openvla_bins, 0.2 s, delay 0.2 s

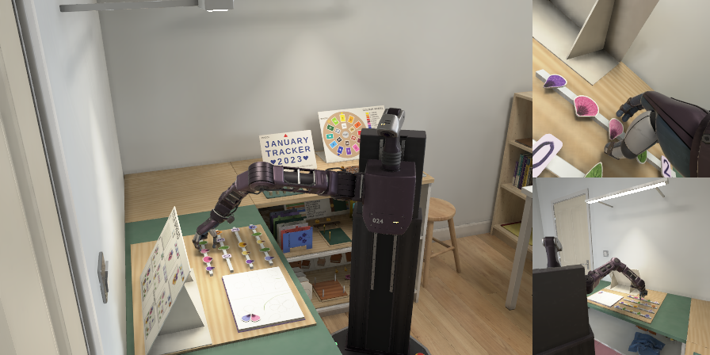R -231 269 1900, 3 94 33, -96 11 -24, 44, tips 12 11 105, 20 68 106, 5 68 106, -8 34 55, -18 33 50. Base. Camera 1819, -3 -92 -39

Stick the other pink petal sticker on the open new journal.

124 134 130 128 126 127 140 128 128 128 128 128 128 128 128 128 128 128 128 128 128 128 128 128 128
